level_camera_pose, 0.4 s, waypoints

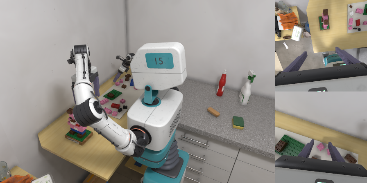R -189 934 1635, -50 85 15, 29 0 96, 63. L -244 625 874, 0 100 0, 46 0 89, 128. Base. Camera 1004, 0 55 84, 100 0 0
R453733659450585515529500596063 L439656468500600500546500589128 B500500500

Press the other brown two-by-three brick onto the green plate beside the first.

R470734685459580544573500568063
